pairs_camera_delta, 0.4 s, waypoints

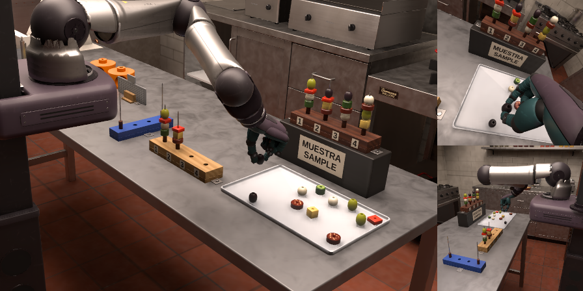R 98 26 1266, -13 81 56, 89 -16 44, 6, tips 15 32 124, 16 61 125, 7 45 63, -10 42 56, -22 42 51. Base. Camera 657, 5 -91 -41

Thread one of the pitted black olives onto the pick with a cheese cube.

position x=-79 y=-60 z=+67 rotation rx=+0.6 ry=-6.5 rz=-2.4 grip=-6 thumb thumb_x=+1 thumb_y=+8 thumb_z=-2 index index_x=+1 index_y=-7 index_z=-2 middle middle_x=+0 middle_y=+0 middle_z=+0 ring ring_x=-1 ring_y=+1 ring_z=-1 little little_x=+1 little_y=-1 little_z=+0 | base forward=+0 left=+0 turn_left=+0.0
